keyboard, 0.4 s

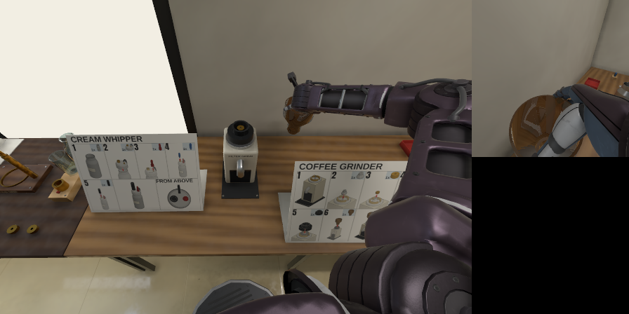R 232 426 573, -20 79 58, 95 0 32, 81, tips 14 -21 98, 18 96 100, 3 96 102, -11 93 101, -23 87 86. Base. Head -22 51. Camera 703, 0 78 63, 100 0 0

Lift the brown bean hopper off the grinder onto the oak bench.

> d28 f83 w13 e12
